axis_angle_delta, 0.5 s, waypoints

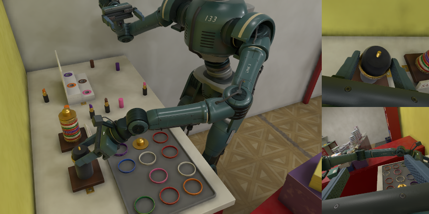R 398 -97 382, 15 99 -7, 99 -15 -8, 110. L 735 156 107, 73 -43 -54, -51 -86 0, 60. Base. Camera 890 762 703, -49 -65 -59, -80 60 0

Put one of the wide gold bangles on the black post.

left position: 0.0 -0.1 -7.0; rotation: -0.15 0.01 0.99 0.4; gripper: 7.5
